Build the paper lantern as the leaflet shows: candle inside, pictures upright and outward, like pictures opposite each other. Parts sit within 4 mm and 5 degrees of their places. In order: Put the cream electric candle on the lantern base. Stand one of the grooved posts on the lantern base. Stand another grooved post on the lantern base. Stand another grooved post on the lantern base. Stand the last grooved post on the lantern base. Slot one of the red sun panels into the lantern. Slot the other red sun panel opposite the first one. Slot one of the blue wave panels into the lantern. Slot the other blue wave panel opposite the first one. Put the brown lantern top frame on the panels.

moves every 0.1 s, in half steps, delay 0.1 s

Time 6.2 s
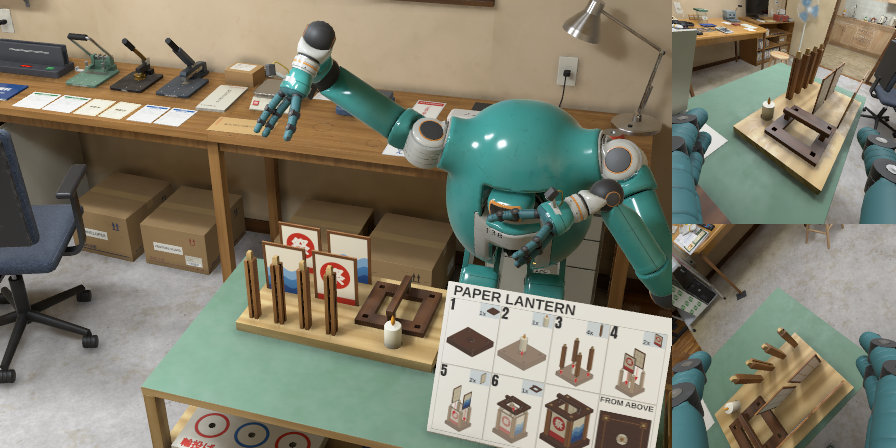C530 R461695687455575452455528585126t500425646i512574647m488574647e486696775 L587744646407532482477488597126t500575645i512426647m488426647e685785653

hold
R499492502e506488506 L500492500e511486497
R500478504497500501500e516466516 L499478502e525458496
R503458506e521442523 L501460503497500501500e537432500
R505446507e519432520 L503446504e536420501
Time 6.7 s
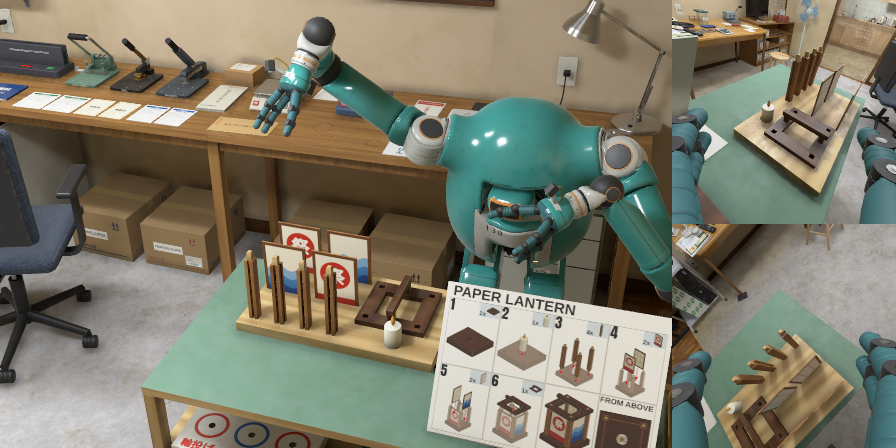C530 R461692688455575451455528584126t500425646i512574647m488574647e488693777 L586740646407532482477488597126t500575645i512426647m488426647e687781652

R502438505497500501500e513434514 L503438504497500501500e531414501
R501448503e506444510 L499448502e526426510
R501456503e501450510 L500456500e524434518
R499462502e496454507 L500460500e521440523
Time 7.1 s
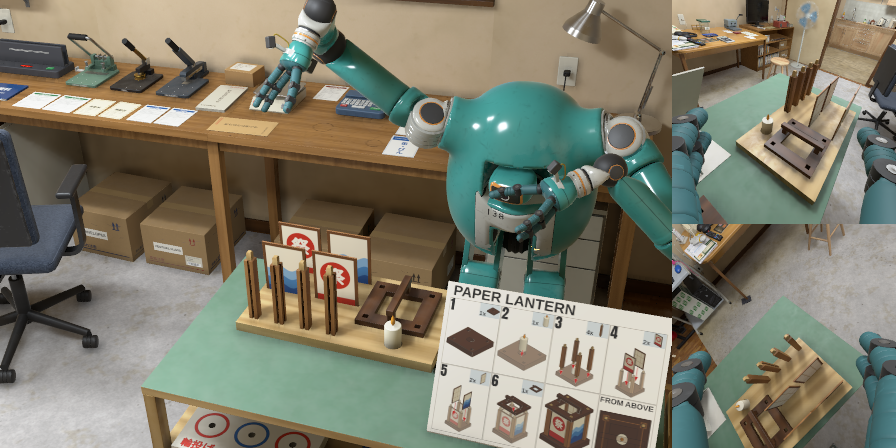C530 R462679689455574450455529584126t500425646i512574647m488574647e491679780 L587728646407531481477490597126t500575645i512426647m488426647e693763652

R500462500e492458502 L500460500e524436527
R498470495e483468493 L500470500e527438531
R496486491503500499500e484474491 L500486496503500499500e527448538
R493506487505500498500e497478494 L499506493505500498500e520472527
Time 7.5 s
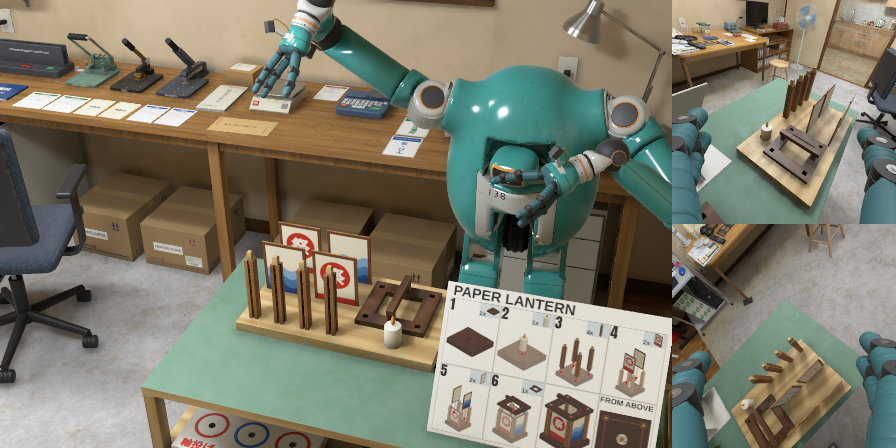C530 R462671689455574450454529584126t500425646i512574647m488574647e489670780 L587720646407531481477490597126t500575645i512426647m488426647e699749658

R495514488 Le509492509
L499510497
hold
hold
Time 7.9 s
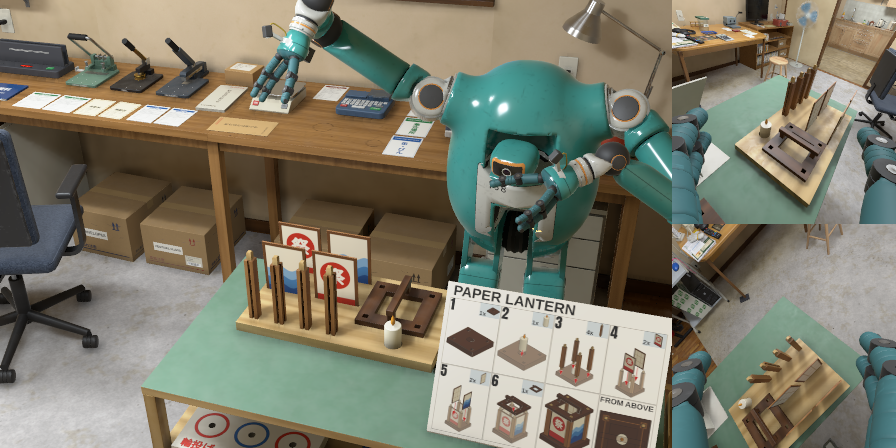C530 R461673687455575452454527585126t500425646i512574647m488574647e489667779 L586722645407532482477488597126t500575645i512426647m488426647e701746661

hold
B500498500
B501495499
B501491497
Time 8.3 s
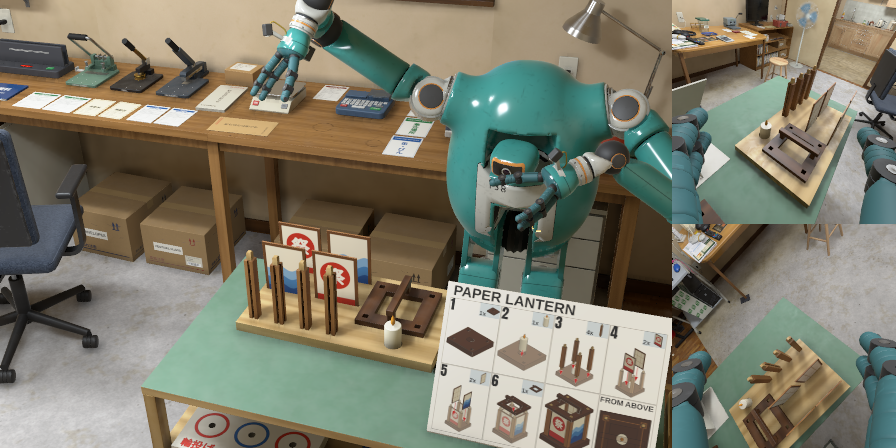C530 R461673687455575452454527585126t500425646i512574647m488574647e488667780 L586721646407532482477488597126t500575645i512426647m488426647e701746661

B502487496
B503483496
B503479495
L498500499 B503476494
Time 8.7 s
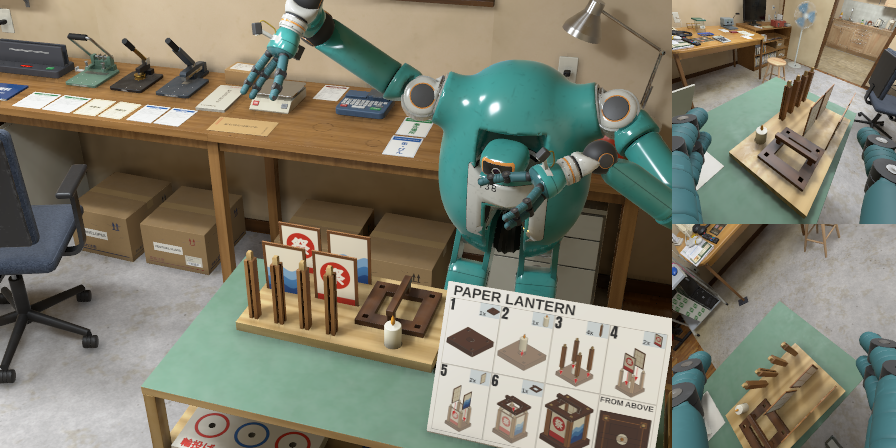C530 R454673690455575452455527585126t500425646i512574647m488574647e483667781 L579721647407532483478488597126t500575645i512426647m488426647e694746661

B504473493
B504471493
B504469492
B504466492
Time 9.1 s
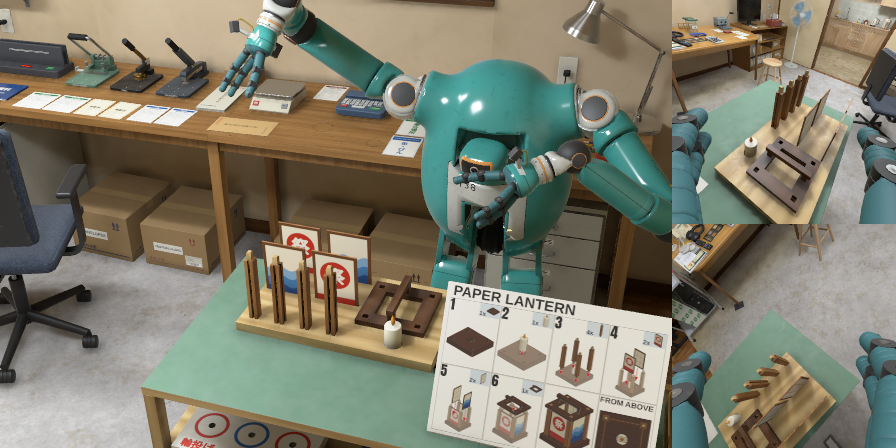C530 R440673695454575453457527586126t500425646i512574647m488574647e472667786 L564721649407532485480488597126t500575645i512426647m488426647e681746661

B505464491
B505463491
B505463490
B505462490
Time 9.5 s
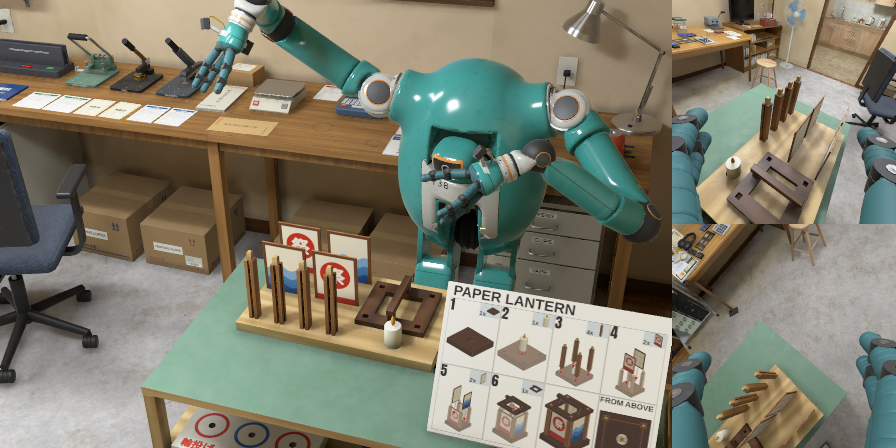C530 R423673702452575454460527587126t500425646i512574647m488574647e458667792 L546721653406532487483488598126t500575645i512426647m488426647e663746662

B506462490
B506462491
B505463491
B504465491
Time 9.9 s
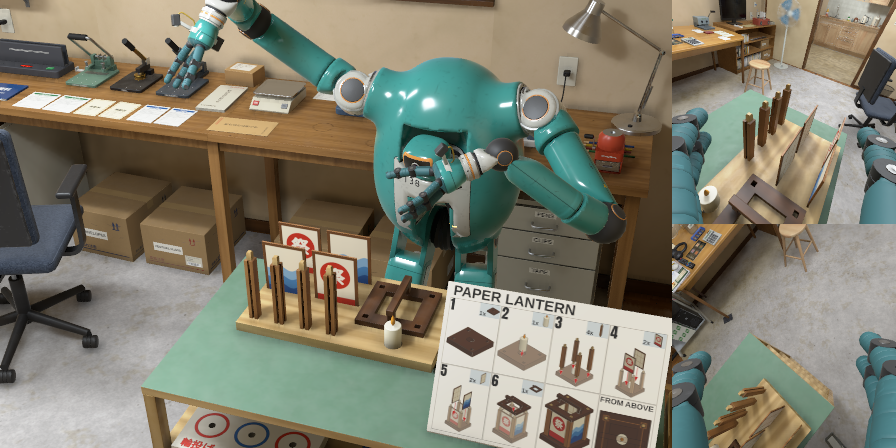C530 R405673710451575456462528588126t500425646i512574647m488574647e443667799 L526721658406532490486488598126t500575645i512426647m488426647e644746662

B504466492
B505468492
B505471492
B504473493
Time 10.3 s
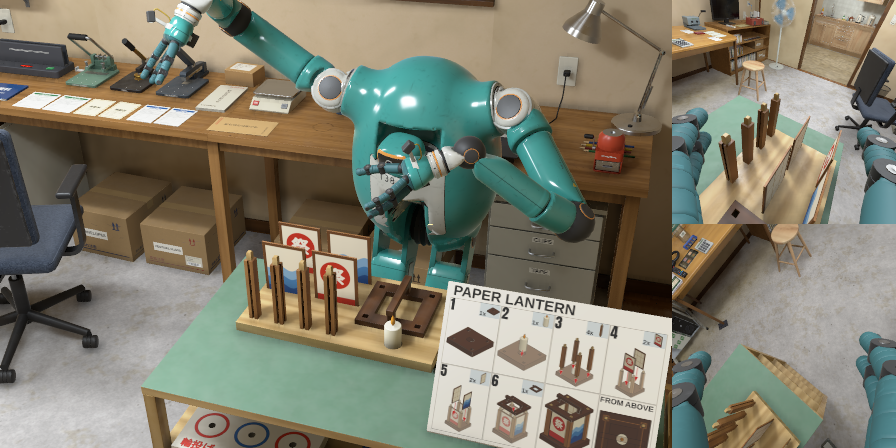C530 R390673718450575457465528589126t500425646i512574647m488574647e429667806 L510721662406532493488488599126t500575645i512426647m488426647e627746664

B503476495
B503480495
B502484495
B502487497
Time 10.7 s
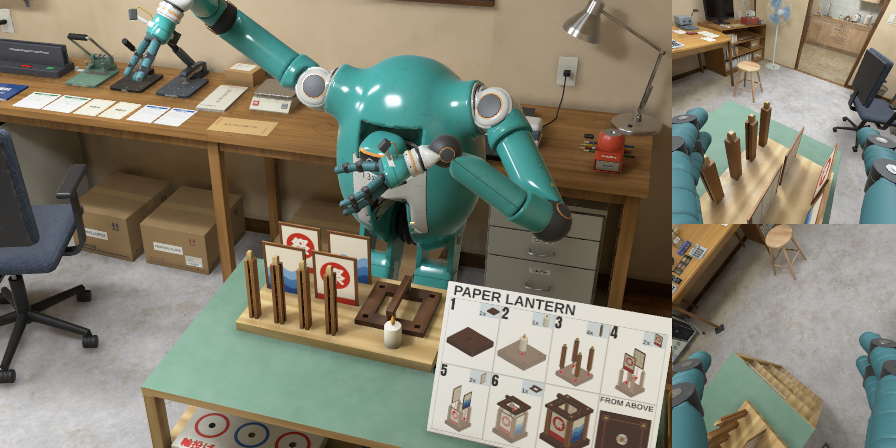C530 R379673724449575458466528590126t500425646i512574647m488574647e420667811 L498721666406532494490488599126t500575645i512426647m488426647e615746665

B501491498
B501495499
hold
hold
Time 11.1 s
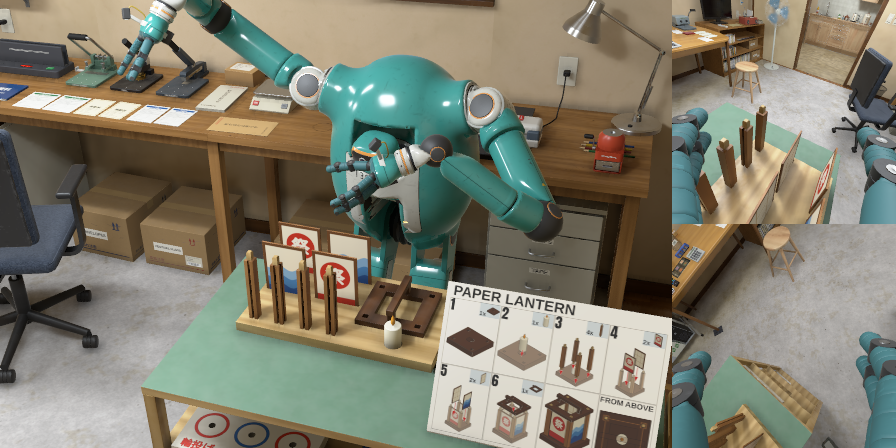C530 R376673725449575458467528590126t500425646i512574647m488574647e416667813 L494721667406532495490488599126t500575645i512426647m488426647e610746666

hold
hold
hold
L513498477498498492500t500493500i500507500m500507500
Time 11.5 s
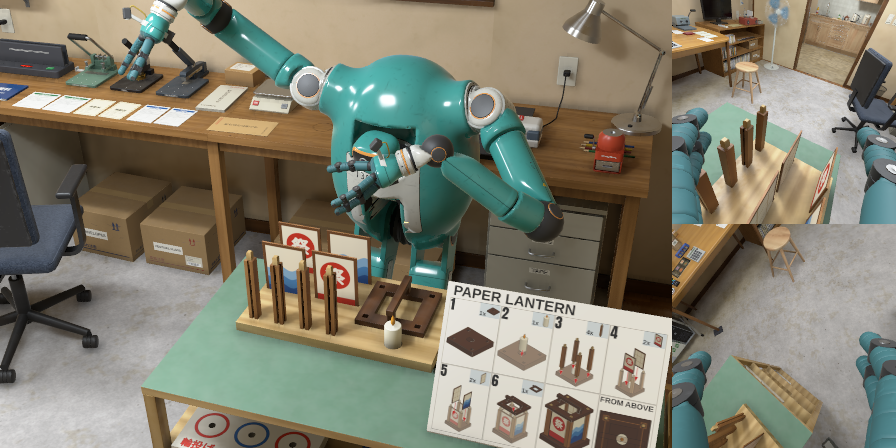C530 R376673725449575458467528590126t500425646i512574647m488574647e416667813 L495721667406532495490488599126t500575645i512426647m488426647e610746666

L528498454496498482500t500488500i500512500m500512500
L534494441493498476500t500489500i500511500m500511500
L535494440493498471500t500491500i500511500m500511500
L535494440493496467500t500493500i500511500m500511500
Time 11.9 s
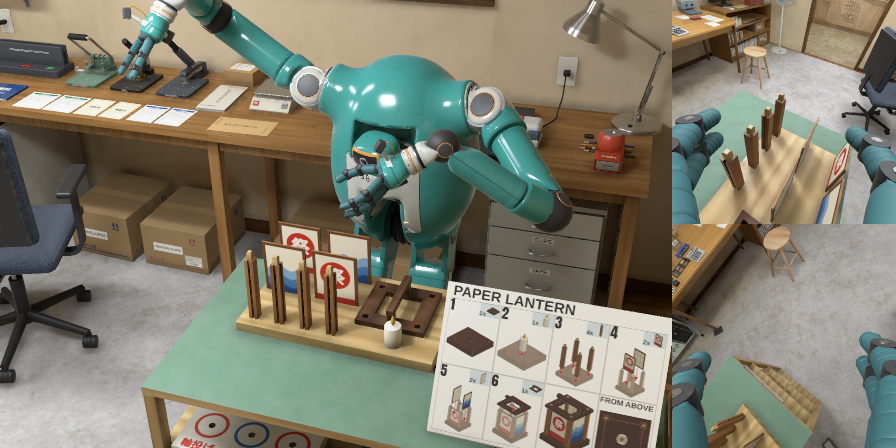C530 R376672725449575458467528590126t500425646i512574647m488574647e416667813 L500720656411545492488493599109t500563646i512438647m488438647e614738663

L536494438492496464500t500494500i500511500m500511500
L538492434491496463500t500494500i500511500m500511500
L539490437491496463500t500494500i500504500m500504500
L542490436491494463500t500493500i500504500m500504500
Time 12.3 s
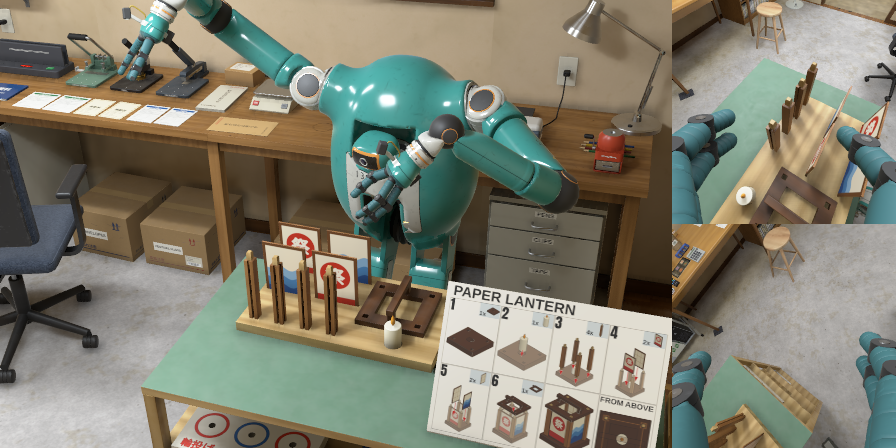C530 R376673725449575458467527590126t500425646i512574647m488574647e416667813 L509720643426566486484503599088t500556646i512451647m488451647e614723659

L545490431491494463500t500492500i500503500m500503500
L550490425491496467500t500499500i500504500m500504500
L556490419490498472500t500490499i500512499m500512499
L562490416491498475500t500498500i500501500m500501500
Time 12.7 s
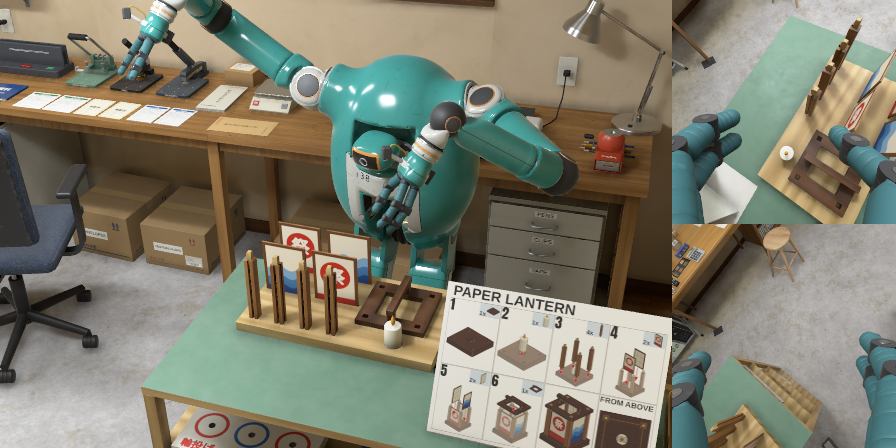C530 R376673725449575458467527590126t500425646i512574647m488574647e416667813 L520718627446582480484513598078t500549646i512455647m488455647e612711656

L565488415492498477500t500497500i500502500m500502500
L564488417491498479500t500501500i500495500m500495500
L567490416491498479500i500497500m500497500
L569490417493500480500
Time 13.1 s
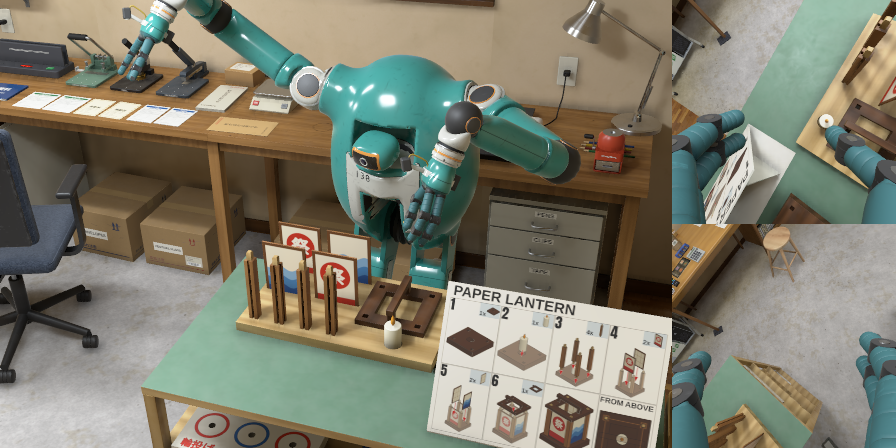C530 R376673725449575458467527590126t500425646i512574647m488574647e416667813 L535715608460588474486522597072t500546646i512457647m488457647e612704656

L570490418494500483500
L573492421494500485500
L575492422494500485500
L574494424494500481500
